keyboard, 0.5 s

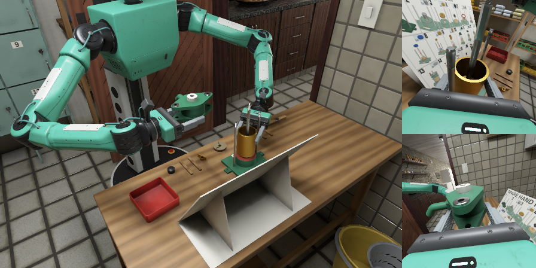R -39 446 719, 83 0 55, 55 1 -83, 76. L 153 641 852, -44 34 -83, -88 1 47, 71. Base. Camera 768, -2 59 81, 100 3 0

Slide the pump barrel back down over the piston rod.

R> x16 L> f12 x11
